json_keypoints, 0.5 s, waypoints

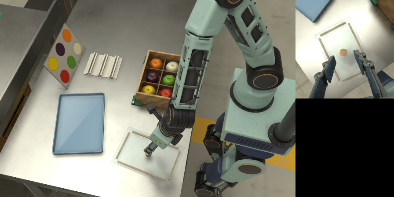R 319 225 114, 28 -10 -96, -32 -95 1, 53. Base. Camera 200 723 1174, 15 -53 -84, -96 -27 0
{"arm": {"points": [285.2, 236.9, 228.7, 330.3, 259.6, 113.8, 307.1, 190.3, 114.3]}, "base": [0.0, 0.0, 0.000]}

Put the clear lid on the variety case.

{"arm": {"points": [282.9, 243.5, 214.0, 328.5, 266.7, 99.5, 305.9, 197.3, 99.7]}, "base": [0.0, -0.1, 0.000]}
